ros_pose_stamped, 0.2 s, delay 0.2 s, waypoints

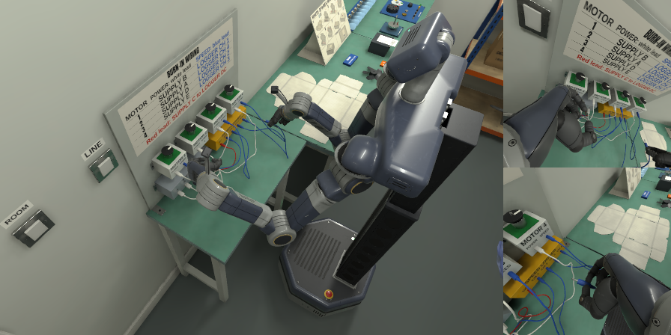R 468 -47 229, 44 36 -82, 19 -93 -31, 0, tips 18 35 106, 19 55 108, 7 45 62, -10 43 56, -22 42 51. L 498 315 370, 9 -87 -49, -94 -24 26, 11, tips 17 -29 106, 17 -65 108, 7 -44 74, -10 -40 66, -22 -39 60. Base. Camera 72 810 1216, 28 -51 -81, -86 -51 2
right_pose: {position: {x: 0.4683, y: -0.0471, z: 0.2286}, orientation: {x: -0.953, y: -0.056, z: -0.241, w: 0.176}}
right_gripper: {position: 0.0000}
right_thumb: {thumb_x: 0.0182, thumb_y: 0.0351, thumb_z: 0.1062}
right_index: {index_x: 0.0187, index_y: 0.0550, index_z: 0.1080}
right_middle: {middle_x: 0.0065, middle_y: 0.0450, middle_z: 0.0621}
right_ring: {ring_x: -0.0104, ring_y: 0.0430, ring_z: 0.0558}
right_little: {little_x: -0.0221, little_y: 0.0419, little_z: 0.0510}
left_pose: {position: {x: 0.4980, y: 0.3145, z: 0.3702}, orientation: {x: 0.719, y: -0.476, z: 0.320, w: 0.393}}
left_gripper: {position: 0.0106}
left_thumb: {thumb_x: 0.0172, thumb_y: -0.0287, thumb_z: 0.1060}
left_index: {index_x: 0.0174, index_y: -0.0650, index_z: 0.1079}
left_middle: {middle_x: 0.0067, middle_y: -0.0436, middle_z: 0.0738}
left_ring: {ring_x: -0.0097, ring_y: -0.0397, ring_z: 0.0658}
left_little: {little_x: -0.0215, little_y: -0.0390, little_z: 0.0598}
base: {forward: 0.0000, left: 0.0000, turn_left: 0.000}

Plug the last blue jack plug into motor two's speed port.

right_pose: {position: {x: 0.4685, y: -0.0475, z: 0.2289}, orientation: {x: -0.953, y: -0.058, z: -0.240, w: 0.176}}
right_gripper: {position: 0.0005}
right_thumb: {thumb_x: 0.0184, thumb_y: 0.0409, thumb_z: 0.1034}
right_index: {index_x: 0.0199, index_y: 0.0492, index_z: 0.1044}
right_middle: {middle_x: 0.0065, middle_y: 0.0450, middle_z: 0.0620}
right_ring: {ring_x: -0.0102, ring_y: 0.0426, ring_z: 0.0558}
right_little: {little_x: -0.0213, little_y: 0.0410, little_z: 0.0509}
left_pose: {position: {x: 0.4980, y: 0.3141, z: 0.3707}, orientation: {x: 0.719, y: -0.476, z: 0.320, w: 0.392}}
left_gripper: {position: 0.0114}
left_thumb: {thumb_x: 0.0172, thumb_y: -0.0286, thumb_z: 0.1060}
left_index: {index_x: 0.0173, index_y: -0.0648, index_z: 0.1079}
left_middle: {middle_x: 0.0066, middle_y: -0.0436, middle_z: 0.0731}
left_ring: {ring_x: -0.0098, ring_y: -0.0399, ring_z: 0.0653}
left_little: {little_x: -0.0212, little_y: -0.0390, little_z: 0.0595}
base: {forward: 0.0001, left: -0.0001, turn_left: 0.000}
